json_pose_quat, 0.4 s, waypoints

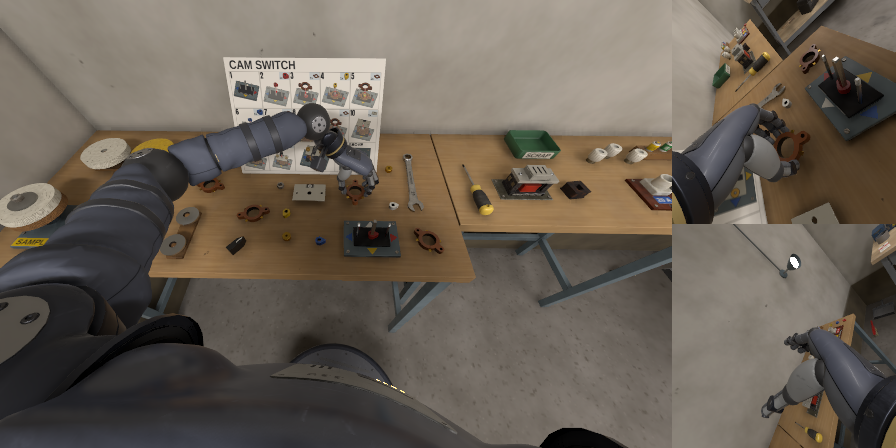R 358 -444 1327, 90 43 -4, 43 -90 0, 96, tips 15 -12 123, 21 106 124, 4 106 125, -13 107 122, -28 104 102. L 563 70 899, 0 0 -100, -19 98 0, 45, tips 15 -16 124, 21 -75 125, 4 -75 126, -13 -71 122, -27 -71 110. Head 14 56. Camera 119 17 1394, 54 13 -83, 24 -97 0
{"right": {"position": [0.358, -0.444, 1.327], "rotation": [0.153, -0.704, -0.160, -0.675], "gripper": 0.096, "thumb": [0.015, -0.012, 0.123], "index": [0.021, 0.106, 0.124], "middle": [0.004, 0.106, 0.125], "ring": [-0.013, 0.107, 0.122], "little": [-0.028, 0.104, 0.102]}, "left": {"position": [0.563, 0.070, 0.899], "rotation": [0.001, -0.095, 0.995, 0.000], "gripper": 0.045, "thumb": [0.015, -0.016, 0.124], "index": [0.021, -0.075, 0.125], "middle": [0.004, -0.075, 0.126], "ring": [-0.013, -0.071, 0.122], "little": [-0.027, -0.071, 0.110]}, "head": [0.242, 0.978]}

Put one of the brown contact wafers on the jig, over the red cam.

{"right": {"position": [0.357, -0.444, 1.327]}, "left": {"position": [0.545, 0.060, 0.958], "rotation": [0.000, 0.136, 0.991, -0.001], "gripper": 0.030, "thumb": [0.015, -0.028, 0.122], "index": [0.021, -0.069, 0.124], "middle": [0.005, -0.068, 0.124], "ring": [-0.013, -0.069, 0.122]}, "head": [0.240, 0.978]}
